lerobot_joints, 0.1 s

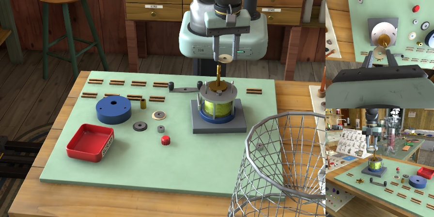R joints 18 25 34 90 -14 70 7, 559 71 205, 0 0 -100, 21 -98 0, 38. Torso joints 435. Base. Camera 1685 81 855, -79 -13 -59, -14 99 -3
{"j1.pos": 17.7, "j2.pos": 24.8, "j3.pos": 34.5, "j4.pos": 89.9, "j5.pos": -14.4, "j6.pos": 69.9, "j7.pos": 7.4, "grip.pos": 35, "t1.pos": 435.3, "forward.pos": 0.0, "left.pos": 0.0, "turn_left.pos": 0.0}

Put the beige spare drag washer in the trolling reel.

{"j1.pos": 17.6, "j2.pos": 26.6, "j3.pos": 33.1, "j4.pos": 87.1, "j5.pos": -14.9, "j6.pos": 70.6, "j7.pos": 9.0, "grip.pos": 28, "t1.pos": 435.3, "forward.pos": 0.0, "left.pos": 0.0, "turn_left.pos": 0.0}
